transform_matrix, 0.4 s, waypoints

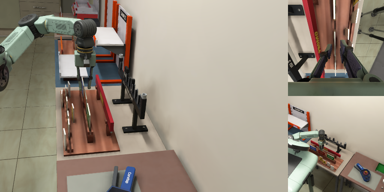R 589 -19 973, 0 0 -100, -99 15 0, 24. Base. Camera 317 -1165 1530, 39 80 -45, 91 -39 9
matrix: -0.150 -0.989 -0.001 0.589 -0.989 0.150 -0.002 -0.019 0.002 0.001 -1.000 0.973; gripper: 0.024
base: 0.000 0.000 0.000

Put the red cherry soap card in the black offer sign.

matrix: -0.140 -0.990 -0.001 0.595 -0.990 0.140 -0.003 -0.007 0.003 0.001 -1.000 0.952
